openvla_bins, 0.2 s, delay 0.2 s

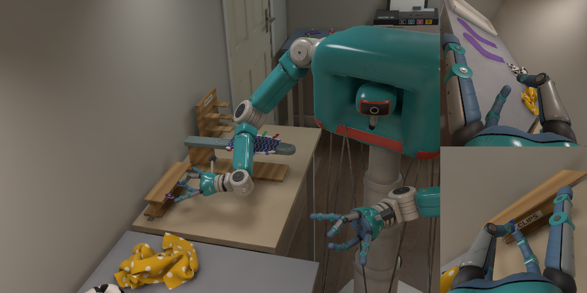R -122 132 1660, -91 6 42, 30 79 54, 0, tips 0 -8 122, 85 0 117, 0 6 121, -81 0 120. L 261 216 1109, -89 36 -28, -19 -85 -49, 18, tips 0 16 123, 95 0 110, 0 -16 123, -96 0 109. Base. Camera 988, -10 -87 -48

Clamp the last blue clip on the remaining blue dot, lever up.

131 100 126 125 111 118 0 128 128 128 128 128 128 128 128 128 128 128 128 128 128 128 128 128 128 37 128 128 128 128 128 128 128 128 128 128 128 128 128 128 128
